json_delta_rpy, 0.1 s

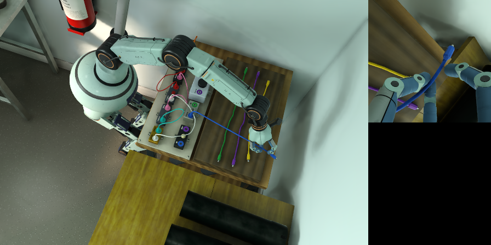R 691 -185 916, 37 -18 -91, 20 -94 26, 15, tips 0 -7 146, 29 17 147, -5 4 144. Base. Camera 440 -784 2196, -7 43 -90, 95 31 8

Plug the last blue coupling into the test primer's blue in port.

{"arm": {"position": {"x": 4.3, "y": -1.4, "z": -0.9}, "rotation": {"roll": 0.2, "pitch": -3.3, "yaw": 0.5}, "grip": 0.08}}
